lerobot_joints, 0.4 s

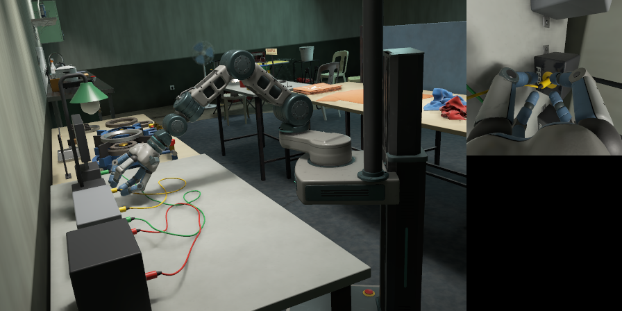R joints 40 -73 40 92 -2 -4 44, 719 251 65, 65 45 -61, 76 -33 56, 38, tips 0 -29 158, 27 0 157, 0 27 157, -28 0 157. Torso joints 541. Base. Camera 61 1387 502, 23 -93 -29, -97 -21 -10
{"j1.pos": 39.5, "j2.pos": -72.5, "j3.pos": 40.1, "j4.pos": 92.0, "j5.pos": -1.7, "j6.pos": -4.2, "j7.pos": 43.6, "grip.pos": 24, "thumb_x.pos": 0.0, "thumb_y.pos": -29.2, "thumb_z.pos": 157.8, "index_x.pos": 27.3, "index_y.pos": 0.0, "index_z.pos": 157.1, "middle_x.pos": 0.0, "middle_y.pos": 27.5, "middle_z.pos": 157.4, "ring_x.pos": -28.3, "ring_y.pos": 0.0, "ring_z.pos": 157.4, "t1.pos": 541.1, "forward.pos": 0.0, "left.pos": 0.0, "turn_left.pos": 0.0}

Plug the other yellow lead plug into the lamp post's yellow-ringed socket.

{"j1.pos": 41.1, "j2.pos": -74.2, "j3.pos": 37.2, "j4.pos": 94.7, "j5.pos": -1.6, "j6.pos": -4.1, "j7.pos": 43.7, "grip.pos": 23, "thumb_x.pos": 0.0, "thumb_y.pos": -28.3, "thumb_z.pos": 157.6, "index_x.pos": 27.4, "index_y.pos": 0.0, "index_z.pos": 157.2, "middle_x.pos": 0.0, "middle_y.pos": 27.4, "middle_z.pos": 157.2, "ring_x.pos": -28.0, "ring_y.pos": 0.0, "ring_z.pos": 157.2, "t1.pos": 541.2, "forward.pos": 0.0, "left.pos": 0.0, "turn_left.pos": 0.0}
